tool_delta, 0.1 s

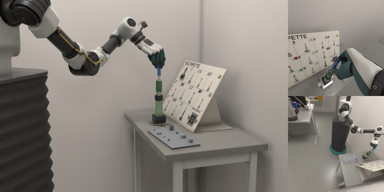R 64 200 1684, 22 94 26, 82 -3 -57, 0, tips 15 36 123, 16 59 124, 7 45 63, -10 42 56, -22 41 51. Base. Camera 468, 0 20 98, 100 1 0

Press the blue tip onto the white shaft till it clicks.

R501500496500500500499t505532484i506469483m500500500r500500500l501500500 B500500500
